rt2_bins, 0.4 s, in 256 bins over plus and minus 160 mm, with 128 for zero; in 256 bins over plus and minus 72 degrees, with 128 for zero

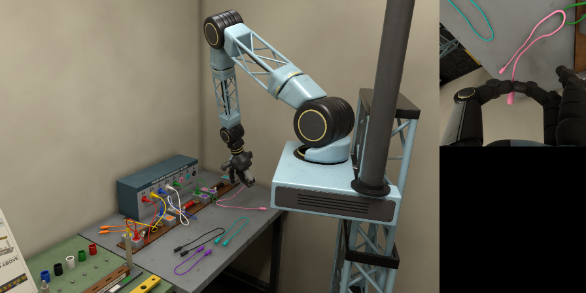R 370 -445 134, -24 -19 -95, 67 -74 -2, 0, tips 0 -11 158, 30 94 176, 0 8 160, -30 94 176. Base. Camera 78 1042 832, 26 -91 -32, -96 -28 1

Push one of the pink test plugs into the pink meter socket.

0 164 130 148 150 133 179 255 128 128 128 128 128 128 128 128 128 128 128 128 128 128 128
